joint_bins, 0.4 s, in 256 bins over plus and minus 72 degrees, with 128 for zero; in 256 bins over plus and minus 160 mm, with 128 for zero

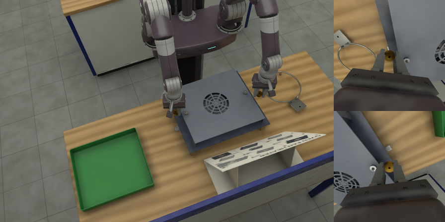R joints 0 19 29 98 1 35 -167, 432 -185 146, -1 1 -100, -23 -97 0, 25. L joints 4 20 29 96 1 36 157, 437 213 148, -1 -1 -100, -31 -95 1, 27. Torso joints 741. Base. Camera 1086 -286 1277, -51 5 -86, 22 97 -7

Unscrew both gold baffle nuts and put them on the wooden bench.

143 140 136 124 128 111 131 0 141 155 126 105 128 126 115 0 128 128 128 128
